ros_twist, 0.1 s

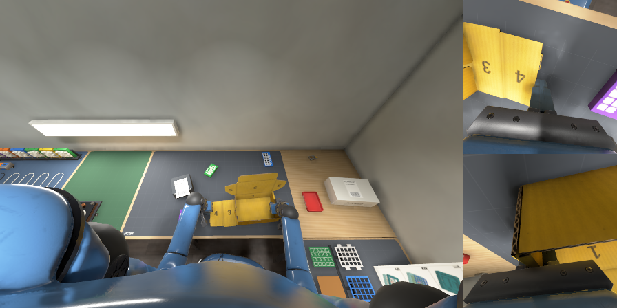R 480 -178 23, 50 13 -85, -26 97 0, 13. L 372 191 23, 11 -14 -99, -24 96 -16, 0. Base. Camera 104 13 925, 62 10 -78, 16 -99 0

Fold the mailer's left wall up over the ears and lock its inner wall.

right_twist: {linear: {x: 0.000, y: 0.000, z: 0.000}, angular: {x: 0.00, y: 0.00, z: 0.00}}
right_gripper: {position: 0.004}
left_twist: {linear: {x: 0.004, y: -0.022, z: 0.051}, angular: {x: -0.53, y: -0.16, z: 0.02}}
left_gripper: {position: 0.005}
cmd_vel: {linear: {x: 0.000, y: 0.000}, angular: {z: 0.00}}
